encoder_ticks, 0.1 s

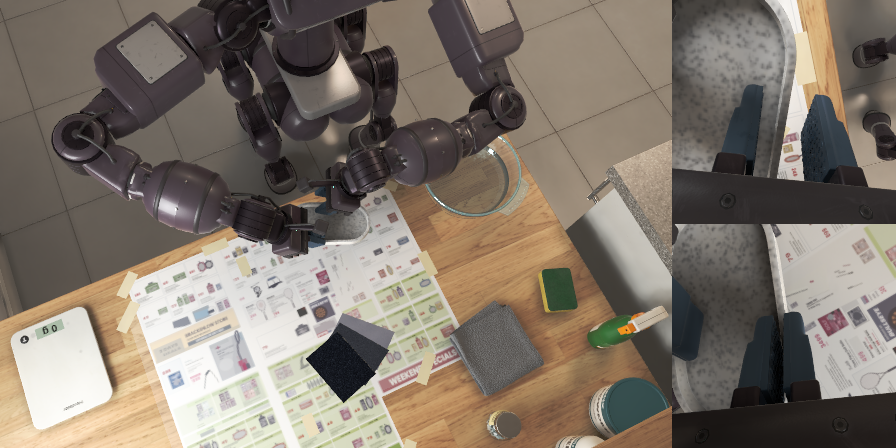R joints 70 91 -42 119 -76 45 -27, 663 -244 138, 25 60 -76, 92 -39 -1, 5. L joints 102 24 -58 96 -99 79 -25, 591 -190 130, -17 -46 -87, -92 39 -3, 30. Torso joints 92. Camera 1030 -385 1361, -29 15 -94, 41 91 2
2847,3082,1570,3405,1183,2556,1745,5,3207,2317,1390,3142,919,2942,1764,30,92

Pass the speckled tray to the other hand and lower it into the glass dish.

2847,3082,1571,3404,1187,2556,1743,0,3207,2317,1390,3142,919,2942,1764,0,92
